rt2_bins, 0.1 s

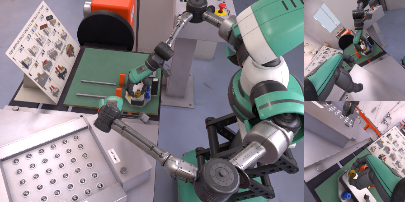R 497 -101 90, 0 0 -100, 95 32 0, 23, tips 15 28 124, 24 66 125, 6 66 125, -10 40 66, -21 39 60. L 560 116 178, 1 -21 -98, -4 98 -21, 67, tips 15 -6 125, 24 -88 126, 6 -88 125, -10 -40 66, -21 -39 59. Base. Camera 480 752 951, -4 -68 -73, -100 -2 7

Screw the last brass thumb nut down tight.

0 128 128 128 128 128 129 213 128 128 128 128 127 128 128 126 128 128 128 128 128 128 128 128 128 128 128 128 128 75 128 128 128 128 128 128 128 128 128 128 128 128 128 128 128 128 128 128
